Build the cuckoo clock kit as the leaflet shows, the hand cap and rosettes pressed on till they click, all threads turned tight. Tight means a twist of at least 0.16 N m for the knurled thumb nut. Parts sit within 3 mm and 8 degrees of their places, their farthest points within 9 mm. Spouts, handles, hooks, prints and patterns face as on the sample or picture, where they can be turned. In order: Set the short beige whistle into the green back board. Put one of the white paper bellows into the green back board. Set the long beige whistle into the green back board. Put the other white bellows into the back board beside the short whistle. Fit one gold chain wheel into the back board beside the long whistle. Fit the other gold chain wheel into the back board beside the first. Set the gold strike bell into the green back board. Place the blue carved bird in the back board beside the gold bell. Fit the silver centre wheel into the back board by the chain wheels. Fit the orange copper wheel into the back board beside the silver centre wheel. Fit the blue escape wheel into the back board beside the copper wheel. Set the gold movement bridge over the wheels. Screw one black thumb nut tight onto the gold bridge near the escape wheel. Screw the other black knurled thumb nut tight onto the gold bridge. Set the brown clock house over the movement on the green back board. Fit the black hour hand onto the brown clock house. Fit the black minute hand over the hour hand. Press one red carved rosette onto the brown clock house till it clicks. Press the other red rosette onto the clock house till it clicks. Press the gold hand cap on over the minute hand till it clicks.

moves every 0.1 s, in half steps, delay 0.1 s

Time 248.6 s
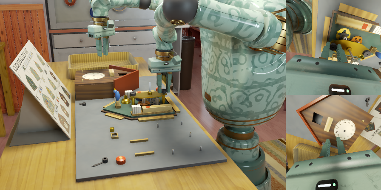C521 R458574569500600499430500429021e504520624 L521598516501600500400501501023e523517449

L503502503500612500500
L503502503500614500500
L504502501500612500500
L504502501500614500500
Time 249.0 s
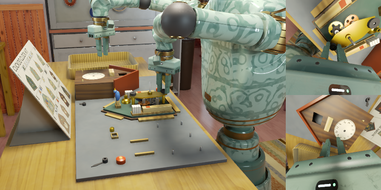C521 R458574569500600499430500429021e504520624 L521598516500600500425500566022e523524447

L504502501500614500500
L506502500500616500500
L506502500500614500500
L506502500500614500500
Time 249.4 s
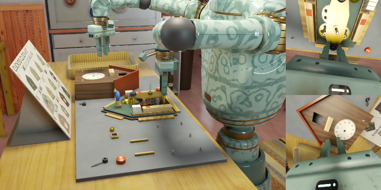C521 R458574569500600499430500429021e504520624 L521598517500600500510500600022e522534444

L506502500500614500500e502544494
L504502498500614500500
L504502498500614500500
L503502497500614500500
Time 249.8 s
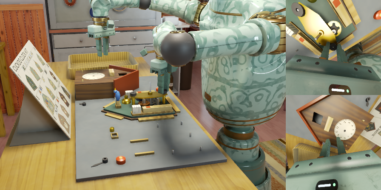C521 R458574569500600499430500429021e504520624 L521598517500600501580499560022e523543444

L504502495497616500500
L501502496499606502500e506538502
L501502496499568502500
hold
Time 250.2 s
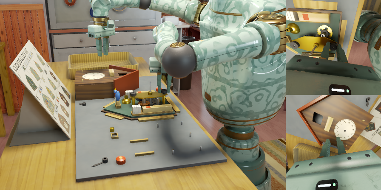C521 R458574569500600499430500429021e504520624 L521598517501600502599500486022e524551444

hold
hold
L500502494498500499511
hold
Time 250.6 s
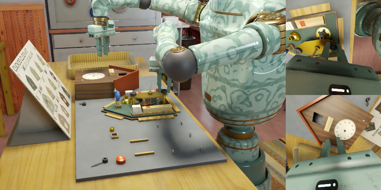C521 R458574569500600499430500429021e504520624 L521598517501600502598499481028e524551444

L501502496499500502500
hold
L502500501500476500500
L502500501500430500500
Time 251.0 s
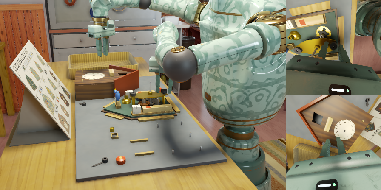C521 R458574569500600499430500428021e504520624 L521598516500600501599500487033e524550444

L500502500500398500500
L502502501501390498500
L502500501501388498500e496462499
L500500500500386500500
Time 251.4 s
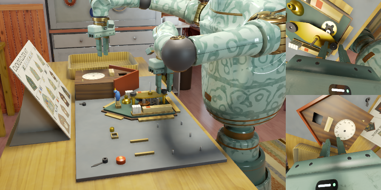C521 R458574569500600499430500429021e504520624 L521598517500600501579499561033e523542444

L500502500500386500500
L502502501500386500500
L503500500501388498500
L500500500501388498500
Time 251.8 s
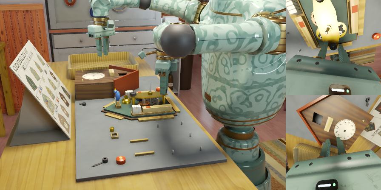C521 R458574569500600499430500429021e504520624 L521598517500600501508499600033e522533445

L500502500500386500500
L502502501500388500500
L503500500500388500500e502466510
L501500498501388498500
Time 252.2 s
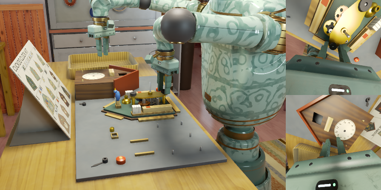C521 R458574569500600499430500429021e504520624 L521598517500600500431500573033e522524447

L501502498501386498500
L502502501500386500500
L502500501500388500500
L502500501501386498500
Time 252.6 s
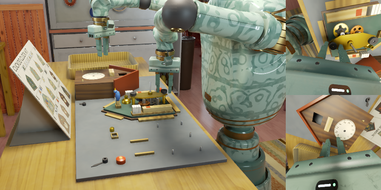C521 R458574569500600499430500429021e504520624 L521598517500600500400500498033e523516449

L503502500501386498500
L502502501501388498500
L502502501500388500500
L500502500500386500500
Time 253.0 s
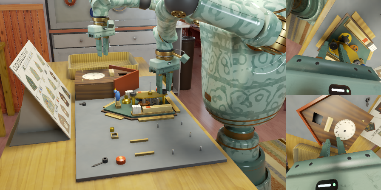C521 R458574569500600499430500429021e504520624 L521598517501600501428501431033e525509453

L503500500501388498500
L503500500501390498500
L502502501501388498500
L502502501500388500500
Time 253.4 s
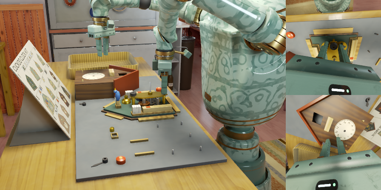C521 R458574569500600499430500429021e504520624 L521598517501600501513501401033e529498460

L502500501500388500500e526450546
L503500500501388498500
L500502500501412498500
L500502500500456500500
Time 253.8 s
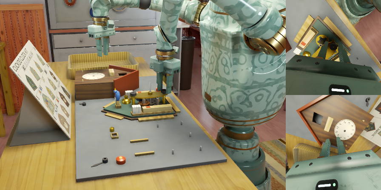C521 R458574569500600499430500429021e504520624 L521598517501600501578500437033e533489469

hold
hold
L503502500500502500496
hold
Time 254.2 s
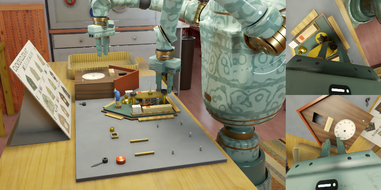C521 R458574569500600499430500428021e504520624 L521598517501600501581500442029e534489470

L500502500500500500496
L500502500
L500502500500500500496
hold
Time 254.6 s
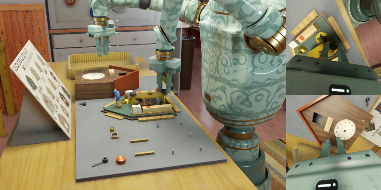C521 R458574569500600499430500429021e504520624 L521598516501600501581500442022e534489470

L500502500500502500496
hold
L500502500500524500496
L500502500500568500505
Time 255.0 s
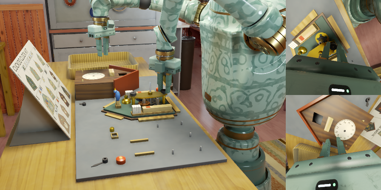C521 R458574569500600499430500429021e504520624 L521598516501600501580500440021e534489470

L500502500502602501500
L500502500502612501500
L500502500500612500500
L499502502500614500500
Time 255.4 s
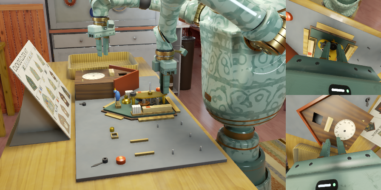C521 R458574569500600499430500428021e504520624 L521598516501600500510500400021e528498460

L499502502502612501500
L499502502502612501500
L500502500502614501500
L502502501502614501500
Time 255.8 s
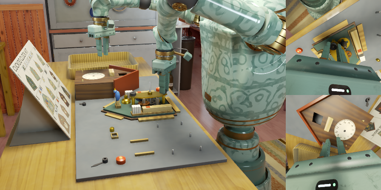C521 R458574569500600499430500429021e504520624 L521598516501600500441501419021e526505455

L502502501500614500500
L502502501500614500500
L502502501500614500500
L502502501502612501500
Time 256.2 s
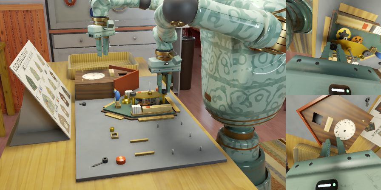C521 R458574569500600499430500429021e504520624 L521598516501600500400501500021e523517449

L502502501502612501500
L503502503500612500500
L503502503499612502500
L504502501500614500500
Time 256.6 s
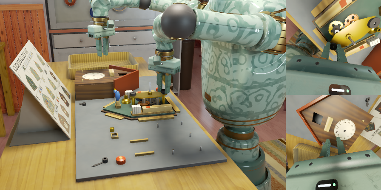C521 R458574569500600499430500429021e504520624 L521598516500600500432500573021e522525446

L504502501500614500500
L504502501500612500500
L504502501500614500500
L503502500500616500500
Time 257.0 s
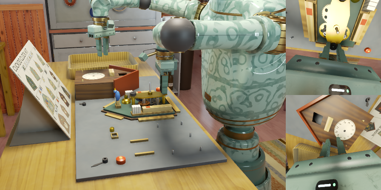C521 R458574569500600499430500429021e504520624 L521598517500600500508500600022e522533445

L503502500500616500505
L503502500500616500505
L503502500500616500500
L500504500500612500505e505546497
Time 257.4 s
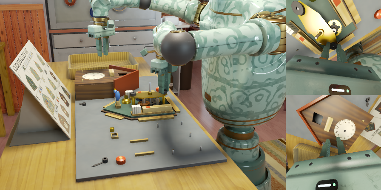C521 R458574569500600499430500429021e504520624 L521598516500600501580499560023e523542444

L500504500500614500505
L500504500500616500500
L501504498500588500500
L500504500500546500500
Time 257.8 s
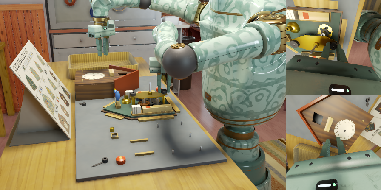C521 R458574569500600499430500429021e504520624 L521598517501600501600499493022e524549444

hold
L502504501
hold
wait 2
L502502501500500500511
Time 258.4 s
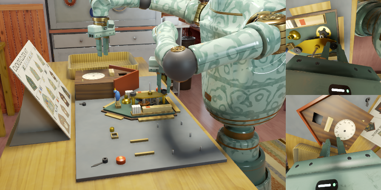C521 R458574569500600499430500429021e504520624 L521598516501600501598499482022e524551444

hold
hold
hold
L500502500500476500500
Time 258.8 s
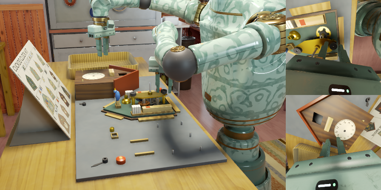C521 R458574569500600499430500429021e504520624 L521598517501600501598499482033e524551444

L500502500500432500500
L500502500500398500500e495466496
L503502500500388500500
L503502500500388500500
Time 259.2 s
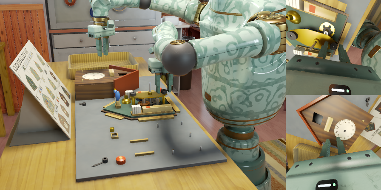C521 R458574569500600499430500429021e504520624 L521598517501600501590499544033e523545444

L500500500500386500500
L500500500500414500500
L502502501500456500500
L503502500
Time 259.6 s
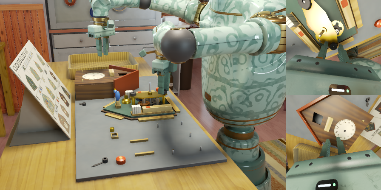C521 R458574569500600499430500429021e504520624 L521598517500600500548499588033e522538444

hold
L500500500500500500495
L500502500
L500502500500502500495
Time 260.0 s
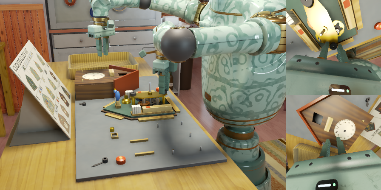C521 R458574569500600499430500429021e504520624 L521598517500600500548499588028e522537444

hold
L503502500502500501495
hold
L503502500500524500495
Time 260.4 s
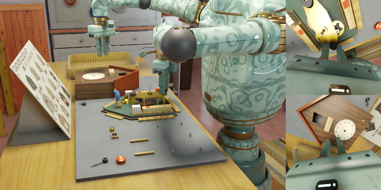C521 R458574569500600499430500429021e504520624 L521598517500600501548499588022e523538444

L503502500500568500500
L500502500500576500500
L500502500500542500505
hold
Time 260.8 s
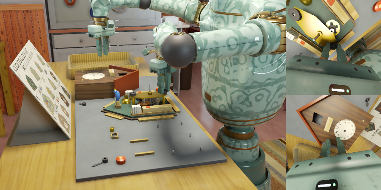C521 R458574569500600499430500428021e504520624 L521598516500600501578499563022e523541443

hold
L500502500500504500511
hold
hold
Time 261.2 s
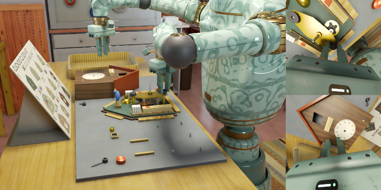C521 R458574569500600499430500429021e504520624 L521598516500600501579499561033e523542443

L503502500
R503502500502502501503 L503498500
R507502498502512501500 L503478500e499484502
R512504495500522500504 L501454496500498500500e500464497
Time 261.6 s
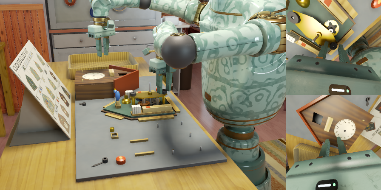C521 R458574569500600500429500430024e504520624 L521597516501600501580499560033e523542443

R515504492500530500500 L504436477500488500500e508442478
R518504491500534500503 L505430454500476500500e521432457
R519504490500536500500 L506448437500468500500
R519504490500536500504 L506468429500462500500
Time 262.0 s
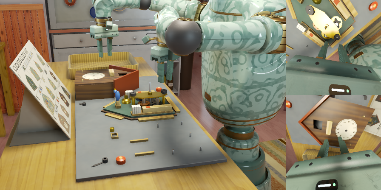C521 R462574567500600500413500451031e504521625 L522583508500600501570499572033e527529435

R516506490500536500500 L505480426500460500500
R518506491500536500503 L507482424498460499500
R518510491500534500500 L507482424498462499500
R516514493500530500500 L507482424498462499500
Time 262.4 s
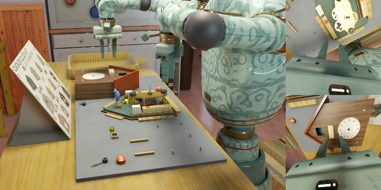C521 R465576565500600500403500475038e504523625 L523578492500600501546499589033e537524421

R511520496500520500500 L507482424500462500500
R504524498 L508482426498462499500
R502522501500502500500 L507482424497462500500
R500516500 L505482426497462500500
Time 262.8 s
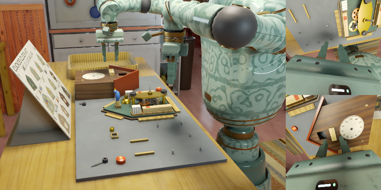C521 R466579564500600501401501484038e503525625 L524574478500600501523499597033e548521411

R502510501 L507482424498460499500
L507484427500462500500
L505486439500470500500
R501502498 L505490454498478499500
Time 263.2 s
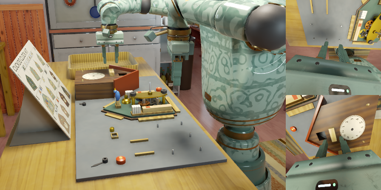C521 R467581564500600501401500484038e503526626 L525570461499600501493499600033e565521401

L504496477498488499500
L501500493
hold
hold
hold
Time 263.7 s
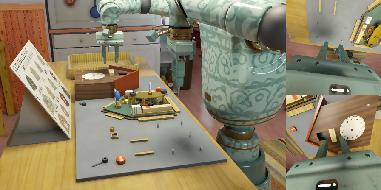C521 R466581564500600501401500484038e503526626 L525569458500600500488500599033e568521399

hold
R502520501
R503540500
R503550500
R503550500
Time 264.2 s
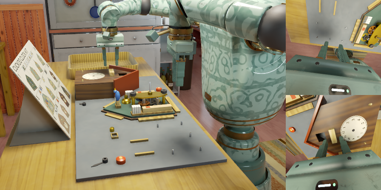C521 R467586564500600501401501484038e503529626 L525569458500600500488500599033e568520399

R503540500
R501526498
R501514498
hold
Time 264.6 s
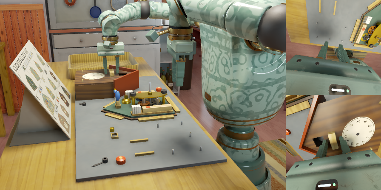C521 R467593564500600501401501484038e503533625 L525569458500600500488500599033e568520399

hold
R502502501500500500462
hold
R500502500
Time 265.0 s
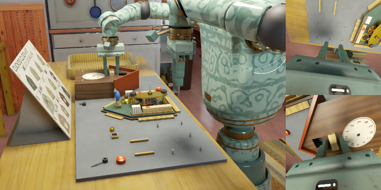C521 R467593564500600501401500484019e503533626 L525569458500600500488500599033e568520399

hold
hold
hold
L486510517500498500496
L469518537
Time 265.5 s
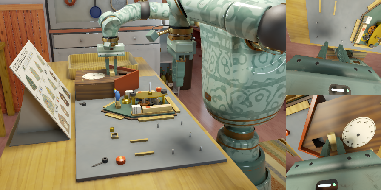C521 R467593564500600501401500484020e503533626 L524570460500600500487500599029e566520400

L452528556500500500495
L440536570
L432540576500500500495
L431540578
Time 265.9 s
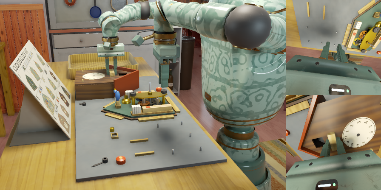C521 R467593564500600501401501484020e503533625 L512576473501600500487500599019e548521410

L433540579500500503495
L435542576
L443556567502500501495
L456566552
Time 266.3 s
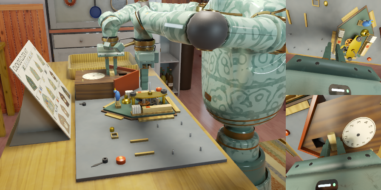C521 R467593564500600501401501484020e503533625 L499586489501600499487501599008e533527425

L474562528500500503497
L489550509
L500534500
L502522501
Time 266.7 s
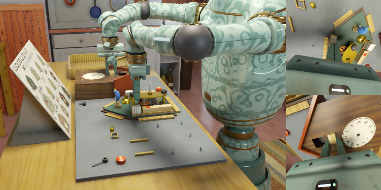C521 R467593564500600501401501484020e503533625 L495596493500600500487500599001e530534429

hold
L500504500
L501502498
hold
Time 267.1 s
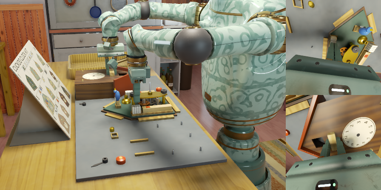C521 R467593564500600501401501484020e503533625 L495597493500600500487500599001e530535429

hold
hold
L498510499
L498520499
L500522497
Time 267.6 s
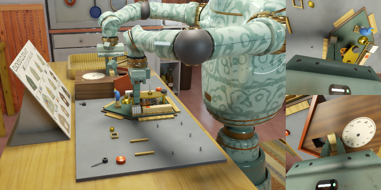C521 R467593564501600501401501484020e503533625 L495599492499600500487500599001e530537429

L501518498
L500514500
L500512500
L500516500
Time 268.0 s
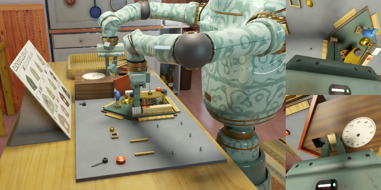C521 R467593564501600501401501484020e503533625 L495601492500600500487500599001e530538429

L500518500
L500518500
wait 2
L500522500
L500528500
L500532500
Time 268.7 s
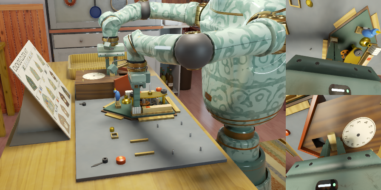C521 R467593564500600501401501484020e503533625 L495602492499600500487500599001e530538429

L500536500
hold
hold
L501520498
L501504498
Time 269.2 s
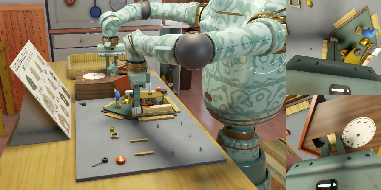C521 R467593564501600501401501484020e503533625 L495602492499600500487500599001e530538429

L501480498
L505452497500500500507
L518428481
L536420460500500500507
